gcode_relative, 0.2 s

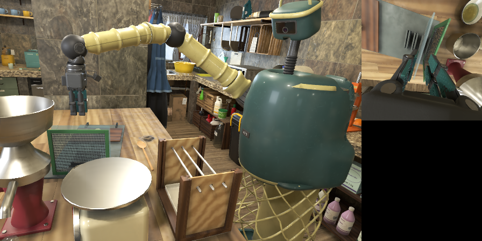R 913 -64 276, 1 0 -100, 7 100 0, 28. Base. Camera 744 831 557, -25 -91 -34, -97 24 8

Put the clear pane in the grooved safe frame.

G91 G1 X-1.1 Y-0.1 Z-26.3 A-0.1 B0.2 C0.0 S27.9
